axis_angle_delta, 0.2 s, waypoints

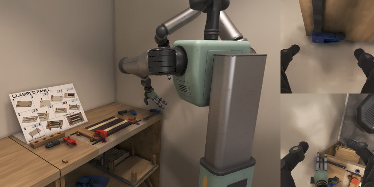R 421 -78 1242, -8 -49 -87, -68 66 -32, 69, tips 0 -44 145, 23 103 129, 0 43 147, -23 103 129. L 695 -58 940, 26 -42 -87, 84 54 -1, 100, tips 0 60 145, 23 -102 129, 0 -58 147, -23 -103 129. Base. Camera -655 650 1413, 89 -39 -24, -40 -92 1

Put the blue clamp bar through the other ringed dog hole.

right position: 0.0 0.0 0.0; gripper: 7.0; thumb: 0.0 0.0 0.0; index: 0.0 -0.1 0.0; middle: 0.0 0.0 0.0; ring: 0.0 0.0 0.0
left position: 0.7 -0.7 -0.3; rotation: -0.03 -0.83 0.56 0.4; gripper: 10.0; thumb: 0.0 0.0 0.0; middle: 0.0 -0.1 -0.1; ring: 0.0 0.0 0.0
base: 0.0 0.0 0.0
